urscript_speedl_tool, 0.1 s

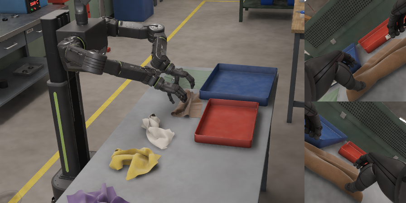R 85 879 1866, 35 94 0, 88 -33 -33, 53, tips 13 7 105, 18 72 106, 4 72 105, -10 71 102, -23 73 92. L 128 879 2007, 28 94 -21, -91 33 25, 53, tips 13 -6 105, 18 -73 105, 3 -72 105, -10 -71 102, -23 -73 92. Base. Camera 1757, -2 43 90, 100 5 0

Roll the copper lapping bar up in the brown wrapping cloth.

speedl(in_tool([-0.003, -0.005, 0.017, 0.00, 0.00, 0.00]), a=5) # right
rq_move(111) # right
set_thumb([0.000, 0.010, 0.000]) # right
set_index([0.000, -0.013, 0.000]) # right
set_middle([0.000, -0.010, 0.000]) # right
set_ring([0.000, -0.016, 0.000]) # right
set_little([0.000, 0.000, 0.000]) # right
speedl(in_tool([-0.002, 0.011, 0.022, 0.00, 0.00, 0.00]), a=5) # left
rq_move(110) # left
set_thumb([0.000, -0.009, 0.000]) # left
set_index([0.000, 0.000, 0.000]) # left
set_middle([0.000, 0.000, 0.000]) # left
set_ring([0.000, 0.000, 0.000]) # left
set_little([0.000, 0.000, 0.000]) # left
set_base([0.000, 0.000, 0.00])
